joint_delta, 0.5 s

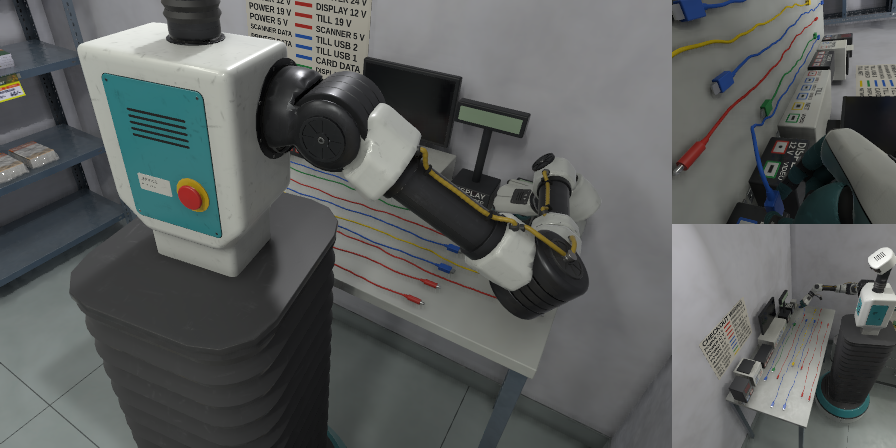R joints 2 57 92 98 -52 -110, 490 -437 93, 69 -8 -72, 13 99 2, 5, tips 15 33 124, 15 61 125, 7 45 63, -10 43 56, -22 41 51. Torso joints 433. Base. Camera -484 -376 695, 75 29 -59, 38 -93 3

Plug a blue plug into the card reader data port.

R673359277406352382495t501510497i502490497m500500500r500500500l501501499 B500500500
